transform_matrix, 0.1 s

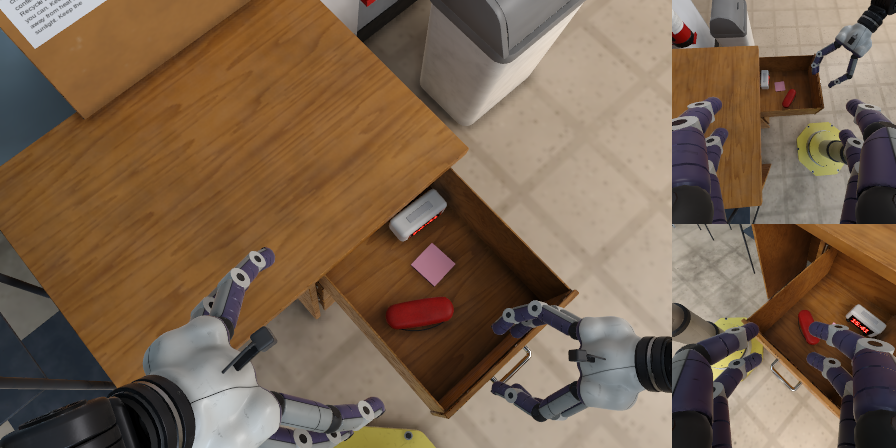R 438 -210 275, 8 65 -76, 99 -10 1, 82, tips 29 -54 235, 29 54 234, -29 54 234, -29 -54 235. L 445 165 625, 33 -49 -80, -82 -58 1, 202, tips 29 117 235, 29 -117 234, -29 -117 234, -29 117 234. Camera 386 123 1396, 27 -1 -96, -2 -100 0
right matrix: 0.067 0.995 0.077 0.438 0.753 -0.101 0.650 -0.210 0.655 0.015 -0.756 0.275; gripper: 0.082; thumb: 0.029 -0.054 0.235; index: 0.029 0.054 0.234; middle: -0.029 0.054 0.234; ring: -0.029 -0.054 0.235
left matrix: 0.473 -0.815 0.334 0.445 -0.651 -0.579 -0.491 0.165 0.594 0.014 -0.805 0.625; gripper: 0.202; thumb: 0.029 0.117 0.235; index: 0.029 -0.117 0.234; middle: -0.029 -0.117 0.234; ring: -0.029 0.117 0.234

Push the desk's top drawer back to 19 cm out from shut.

right matrix: 0.091 0.993 0.076 0.407 0.746 -0.119 0.656 -0.249 0.660 -0.004 -0.751 0.255; index: 0.029 0.053 0.234; middle: -0.029 0.054 0.235; ring: -0.029 -0.055 0.234
left matrix: 0.475 -0.814 0.335 0.445 -0.655 -0.581 -0.483 0.165 0.588 0.010 -0.809 0.625
